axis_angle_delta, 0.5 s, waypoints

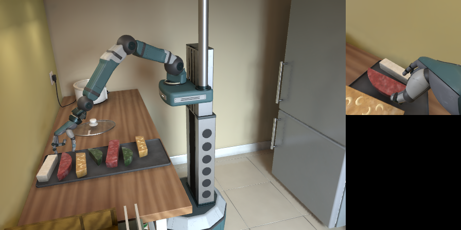R 680 350 85, 1 40 -92, 100 -1 1, 40, tips 15 9 125, 15 85 125, 6 44 74. Base. Camera 437 1579 711, -20 -90 -38, -97 24 -4

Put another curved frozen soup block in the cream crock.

position: 0.1 3.1 -0.2; rotation: 0.69 -0.23 0.69 0.4; thumb: 0.0 0.0 0.0; index: 0.0 0.0 0.0; middle: 0.0 0.0 0.0
base: 0.0 0.0 0.0
